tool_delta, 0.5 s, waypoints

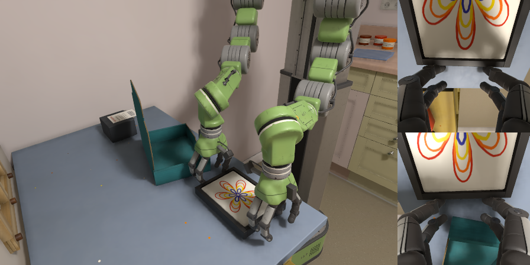R 8 512 623, -4 100 7, -82 1 -58, 64, tips 18 -40 147, 18 40 147, -18 40 147, -18 -40 147. L 154 507 419, 5 100 -6, 81 0 59, 63, tips 18 40 146, 18 -39 146, -18 -40 146, -18 39 146. Base. Camera 544, -3 51 86, 100 6 0

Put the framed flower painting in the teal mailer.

R502499436500502500501t502500500i500500499m500500500r500500500 L501500440500501501501t502500500i500500500m500500500r500500500 B500500500
